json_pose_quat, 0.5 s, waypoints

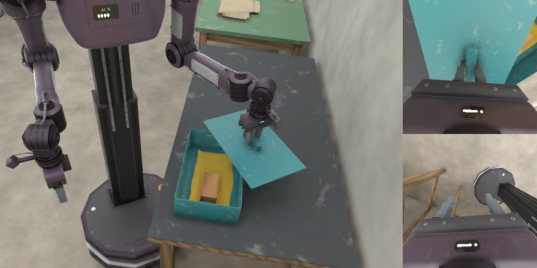R 308 -260 142, -1 0 -100, -100 -3 1, 74. L 352 365 162, -1 0 -100, 3 -100 0, 20. Base. Camera 1012 -188 964, -64 34 -69, 41 91 7
{"right": {"position": [0.308, -0.260, 0.142], "rotation": [0.001, 0.718, -0.696, -0.004], "gripper": 0.074}, "left": {"position": [0.352, 0.365, 0.162], "rotation": [0.001, -1.000, -0.016, 0.003], "gripper": 0.020}, "base": [0.000, 0.000, 0.000]}

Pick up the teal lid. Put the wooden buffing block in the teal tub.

{"right": {"rotation": [0.002, 0.718, -0.696, -0.004]}, "left": {"position": [0.352, 0.365, 0.163], "rotation": [0.000, -1.000, -0.016, 0.002], "gripper": 0.000}, "base": [-0.002, -0.005, -0.055]}
